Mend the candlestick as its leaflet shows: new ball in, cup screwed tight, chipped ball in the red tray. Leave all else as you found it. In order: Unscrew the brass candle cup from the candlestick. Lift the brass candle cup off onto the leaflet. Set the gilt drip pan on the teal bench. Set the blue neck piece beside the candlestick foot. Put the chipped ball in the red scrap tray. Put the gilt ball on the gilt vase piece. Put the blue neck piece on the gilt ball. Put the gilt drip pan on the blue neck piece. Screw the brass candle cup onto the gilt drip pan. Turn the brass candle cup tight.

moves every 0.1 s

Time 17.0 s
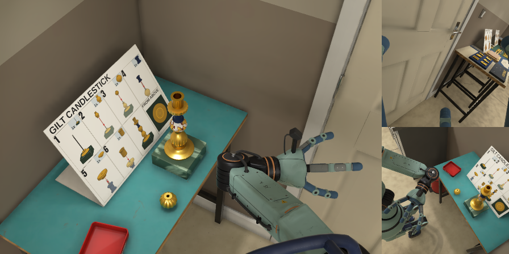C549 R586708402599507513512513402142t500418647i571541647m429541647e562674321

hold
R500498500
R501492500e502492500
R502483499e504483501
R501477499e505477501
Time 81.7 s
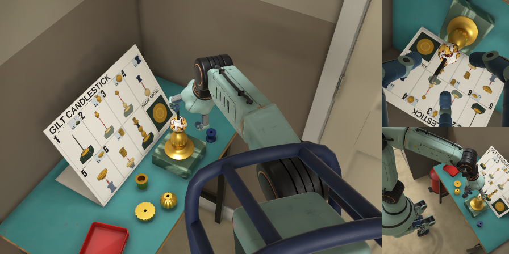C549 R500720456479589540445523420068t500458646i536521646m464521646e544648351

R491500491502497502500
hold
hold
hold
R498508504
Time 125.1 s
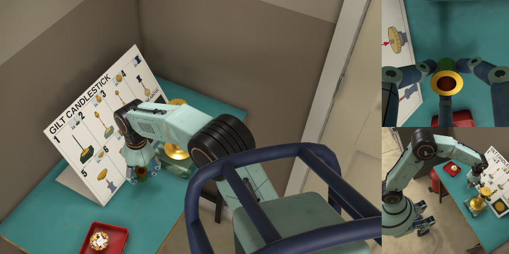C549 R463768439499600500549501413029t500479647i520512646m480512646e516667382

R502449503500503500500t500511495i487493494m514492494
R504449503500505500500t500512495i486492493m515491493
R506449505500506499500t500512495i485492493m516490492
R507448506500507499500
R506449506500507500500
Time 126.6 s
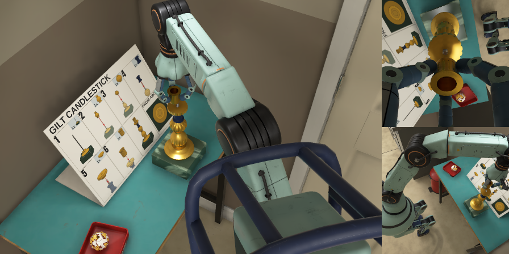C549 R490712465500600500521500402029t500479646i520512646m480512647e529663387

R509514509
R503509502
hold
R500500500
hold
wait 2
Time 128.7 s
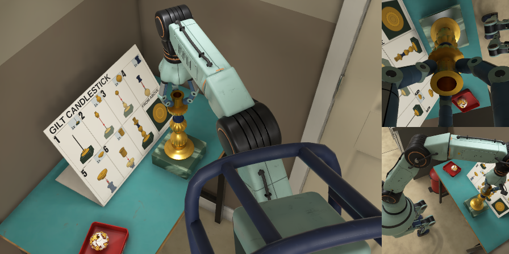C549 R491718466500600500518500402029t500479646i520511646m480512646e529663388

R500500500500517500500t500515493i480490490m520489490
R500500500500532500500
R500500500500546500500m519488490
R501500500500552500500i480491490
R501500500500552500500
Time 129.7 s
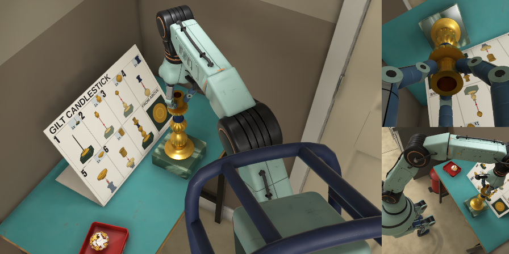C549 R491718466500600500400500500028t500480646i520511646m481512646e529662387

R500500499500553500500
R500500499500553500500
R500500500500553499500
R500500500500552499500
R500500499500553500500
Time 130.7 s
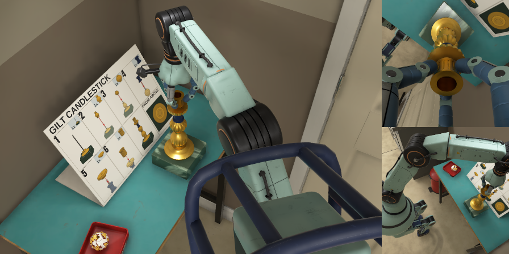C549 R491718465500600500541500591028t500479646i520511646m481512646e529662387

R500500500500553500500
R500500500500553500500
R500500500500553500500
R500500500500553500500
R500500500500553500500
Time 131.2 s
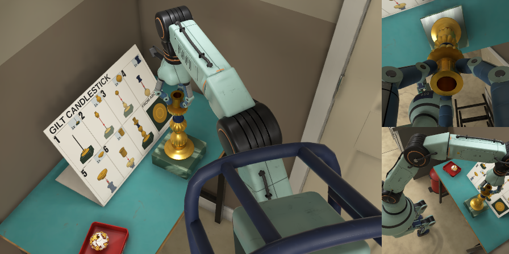C549 R491718465500600501599500514028t500479646i520511646m481512646e529662387

R500500500500553499500
R500500500500553499500
R500500500500552500500
R500501500500549500500t500511495i484494492m514490493
R501501500500530500500t500504499i494498498m505497498
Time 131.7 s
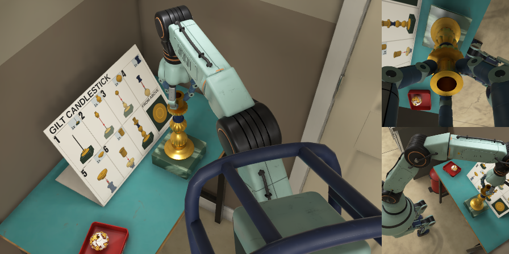C549 R491718466500600500570500429029t500479646i520512646m481512646e529663387

R501500500500511500500t500499500i501501500m499501500
R501500499t500497500i503502500m498502500
R501501499500498500500t500496500i503502500m497502500
R501500500500492500500
R500500500500484500500i501500500
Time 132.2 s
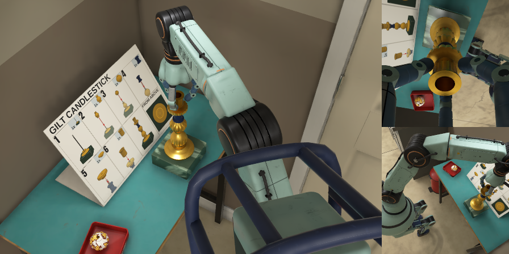C549 R491718466500600500573500432037t500474647i524513646m477514647e529663387

R499500500500469500500t500498499
R500500500500455500500t500498500
R500500500500449500500i500501500
R500500500500447501500
R500500500500447501500m499500500
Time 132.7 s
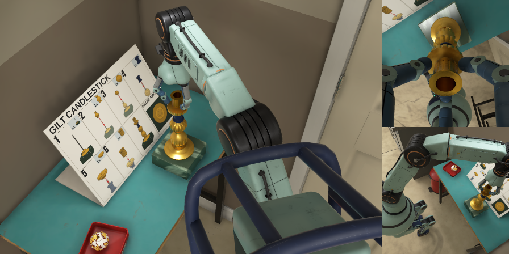C549 R491718466500600500599500513039t500472647i524514646m477514647e529663387

R500500500500448500500
R500500500500448500500
R500500500500448500500
R500500500500447500500
R500500500499448500500
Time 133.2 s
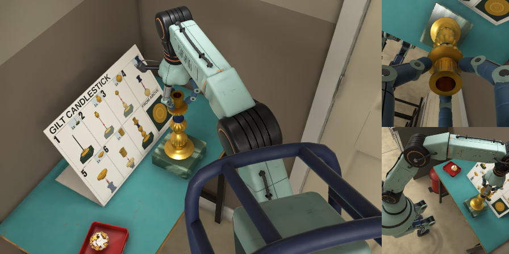C549 R491718465500600501543499590040t500472647i524514646m476514647e529662387

R500500500499448500500
R500500500500448501500
R500500500500448501500
R500500500500448500500
R500500500500448500500
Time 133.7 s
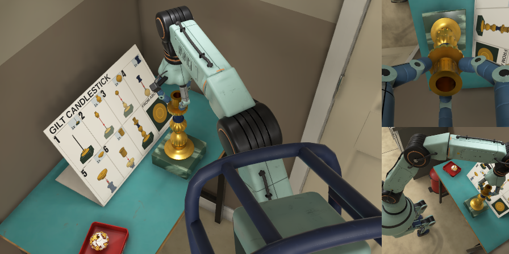C549 R491718466500600500448500586040t500472647i524514646m476514647e529663387

R500500500500448500500
R500500500500448500500
R500500500500447500500
R500500500500448500500
R500500500500448500500
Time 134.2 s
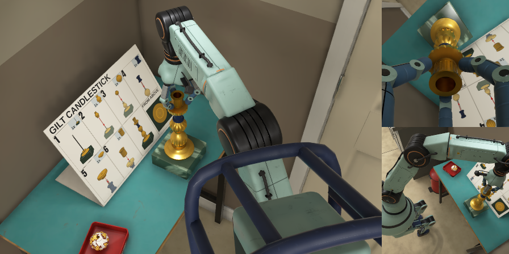C549 R491718465500600501400500504040t500472647i524514646m476514647e529662387

R500500500500448500500
R500500500500448500500
R500500500500448500500
R500500500500447500500
R500500500500448500500
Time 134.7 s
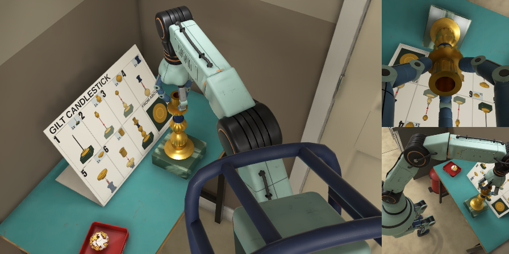C549 R491718466500600501442501418040t500472647i524514646m476514647e529662387

R500500500499448501500t500506500i497498501m504497500
R500500500499448501500
R500500500500451500500t500506500i496498500m504497500
R500500500501470500500t500500499i495497500m505497500
R500500500500489500500i495497500m501500500
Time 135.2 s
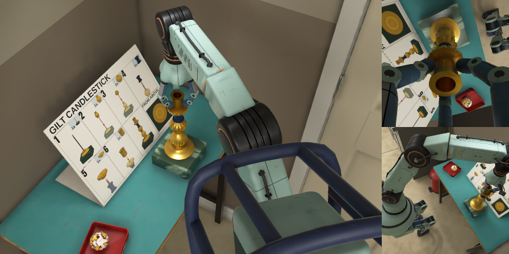C549 R491718466500600500514500401032t500476647i520512647m479511647e529663387

Rt500505498i497497498m504498498
R500500500t500512496i490494494m511494494
Rt500514495i487492492m515492492
Rm514492493
Ri487491494
Rm514492493
Rt500513495i487491493m515491493
Ri486490493
hold
R500498499t500514494i486490492m516491492
Ri485490492
Rm516490492
Rt500515494i484489491
Rt500516494m518489491
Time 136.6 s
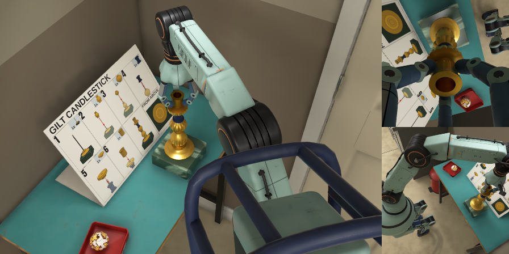C549 R491718466500600500514500401029t500478646i519511646m480511646e529663387

R500498499500512500500t500516493i483488490m518489490
R500498499500534500500
R500499499500548500500t500517493i482489490m518488490
R500499500500553500500
R500498500500554499500
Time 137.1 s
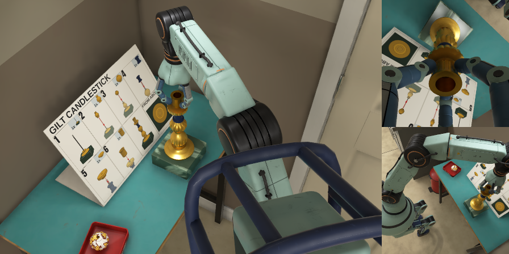C549 R491718466500600500453500412028t500478647i520511646m481511646e529663387

R500498499500554499500
R500499499500554500500
R500499499500553500500t500516493i481490490m517487490
R500498500500554500500
R500498500500553500500
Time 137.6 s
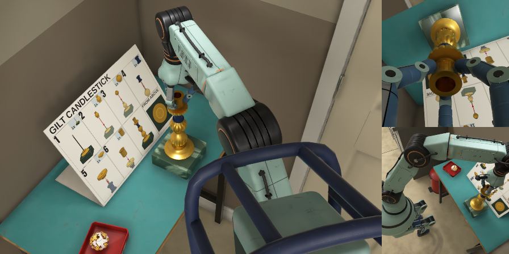C549 R491718466500600500400500494028t500478647i519511646m481511646e529663387

R500499500500553500500
R500499500500554500500
R500498500500553500500
R500499500500553500500m517486490
R500499500500553500500
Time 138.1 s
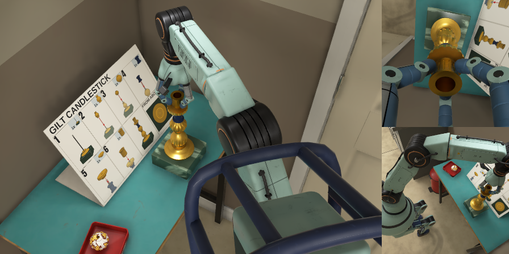C549 R491718466500600500442500582028t500478647i519511646m481511646e529663387

R500498500500553500500
R500498500500554500500
R500499500500554500500
R500499500500554499500
R500498500500554499500
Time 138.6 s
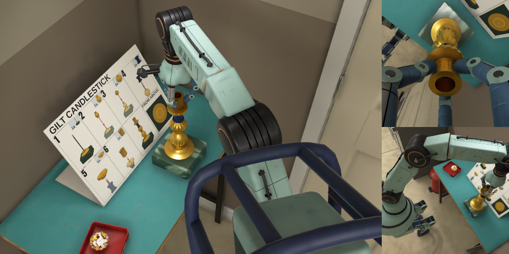C549 R491718466500600500539500592028t500478647i519511646m480511646e529663387

R500499499501553500500
R501499499501554500500
R500498500500554500500
R500499500500553499500
R500499499500554499500
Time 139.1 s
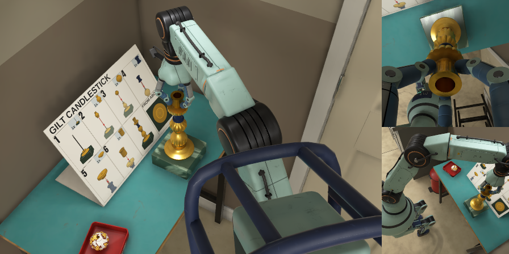C549 R491718466500600500599500516028t500478647i519511646m480511647e529663387

R500499499500554500500
R500499499500554500500
R500498499500554499500
R500498499500542499500t500508497i491494496m509492496
R500499499500519500500t500501500i499500500m501500500
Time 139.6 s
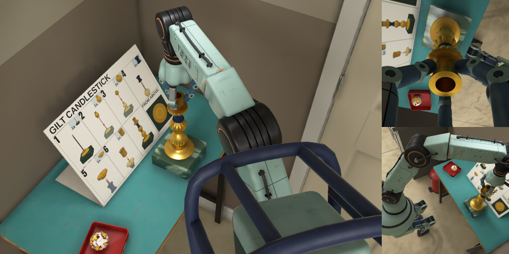C549 R491718466500600500570500429029t500478647i519511646m480511647e529663387

Rt500498500i502501500m498501500
R500499500t500496500i503502500m496502500
R500499500500496500500t500496499i503502499
R500500500500489500500
R500500500500476500500
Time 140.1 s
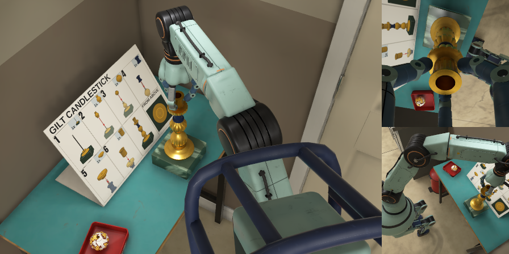C549 R491718465500600500573501432038t500472647i523513646m476513647e529663387

R500500500500461500500i501501500
R500500500500451500500
R500500500500448500500
R500500500500448500500
R500500500500448501500
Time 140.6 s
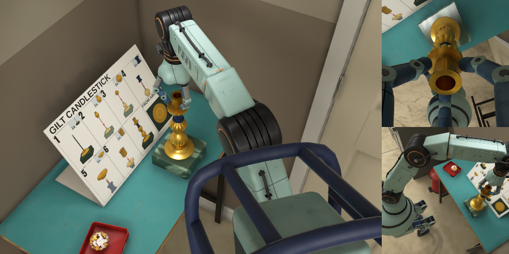C549 R491718466500600501599500512039t500472646i524514646m476513647e529663387

R500500500500448501500
R500500500500447500500
R500500500500448500500
R500500500500448500500
R500500500500448500500
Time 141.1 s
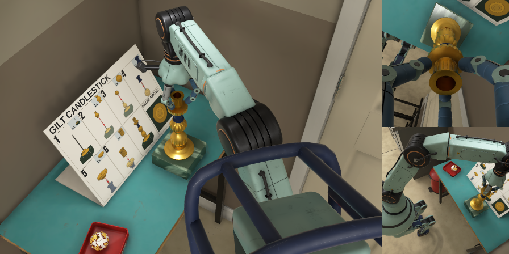C549 R491718466500600501544499590039t500472646i524514646m476513647e529662387

R500500500499448500500
R500500500499449500500
R500500500500448501500
R500500500500447501500
R500500500500448500500
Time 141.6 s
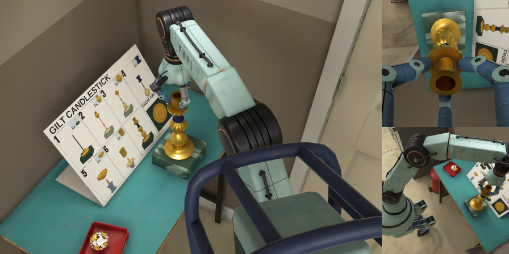C549 R491718465499600500449499586039t500472646i524514646m476513647e529662387

R500501500500448500500
R500500500500448500500
R500500500500448500500
R500500500500448500500
R500500500500447500500
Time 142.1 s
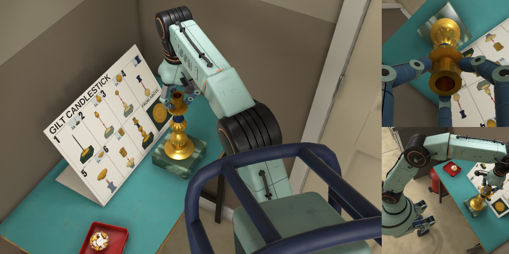C549 R491718465500600500400500505039t500472646i524514646m476513647e529663387

R500500500500447500500
R500500500500448501500
R500500500500448501500
R500500500500448500500
R500500500500448500500
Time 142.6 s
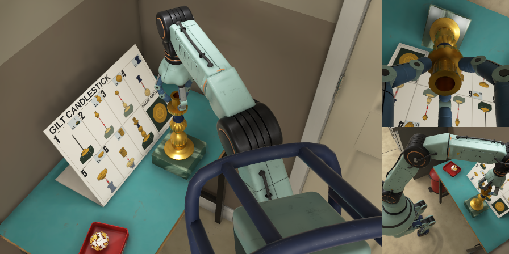C549 R491718465500600500442500418039t500472646i524514646m476513647e529663387

R500500500500449500500t500505500i497498500m506497499
R500500500500448500500
R500500500500459500500t500505500i497498500
R500500500500481500500t500501500i497498500m500501500
Rt500501500i500499500m502500500
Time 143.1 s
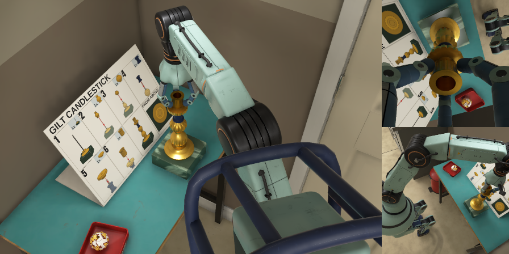C549 R491718466500600500514500401032t500476647i521513646m479511647e529663387

Rt500507497i493496497m509496496
Rt500511495i488493494m515492493
Rt500511495i487493494m515492493
hold
Rt500510496
hold
R500499500500512500500m513492494
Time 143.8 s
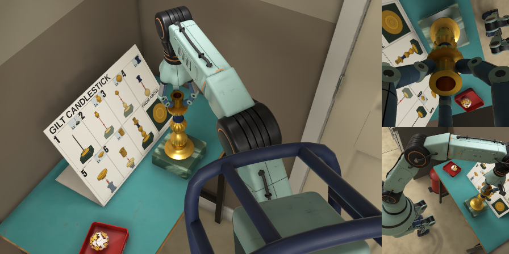C549 R491718466500600500512500401029t500477646i520512646m481511646e529663387

R500499500500533500500
R501499500500548500500
R501499500500553500500t500511496i487493494m514491493
R500499499500554500500t500512495i485492493m516490492
R500499499500554499500t500514494i483491491m518489490
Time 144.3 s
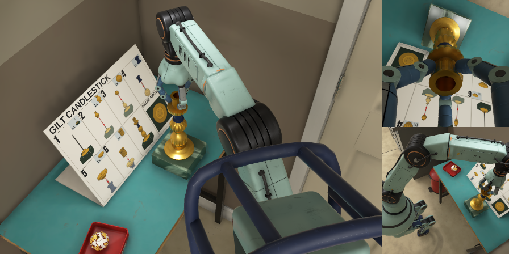C549 R491718466499600500428500431029t500477646i520511646m481511646e529663387

R500499500500553499500
R500499500500553500500m519489490
R501499499500554500500i483491491m518489490
R500499499500554500500
R500499499500554499500
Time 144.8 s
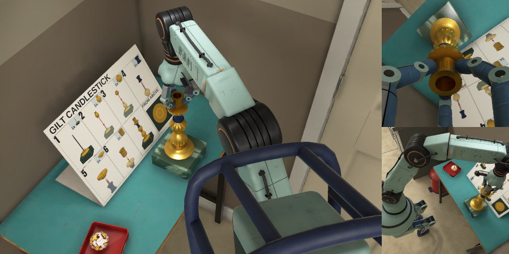C549 R491718466500600500403500524029t500478646i520512646m481511646e529662387

R500499499500553499500
R500499499500553500500
R500499499500554500500
R500499499500554500500
R500499499500554500500
